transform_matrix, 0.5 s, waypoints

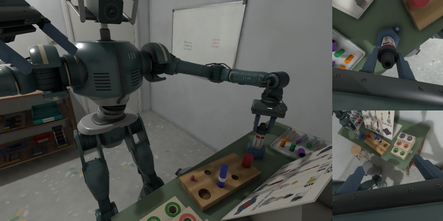R 335 -211 449, 47 57 -68, 68 -72 -13, 110. L 500 449 133, 0 0 -100, -84 -54 -1, 39. Base. Camera 738 -234 496, -72 55 -43, 60 80 2
right matrix: 0.560 0.684 0.468 0.335 0.401 -0.718 0.570 -0.211 0.725 -0.131 -0.676 0.449; gripper: 0.110
left matrix: 0.544 -0.839 0.004 0.500 -0.839 -0.544 0.005 0.449 -0.002 -0.006 -1.000 0.133; gripper: 0.039
base: 0.000 0.000 0.000

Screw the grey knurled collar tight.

right matrix: 0.560 0.684 0.468 0.335 0.401 -0.718 0.570 -0.211 0.725 -0.132 -0.676 0.449
left matrix: -0.565 -0.825 0.005 0.500 -0.825 0.565 -0.007 0.449 0.003 -0.008 -1.000 0.133; gripper: 0.035
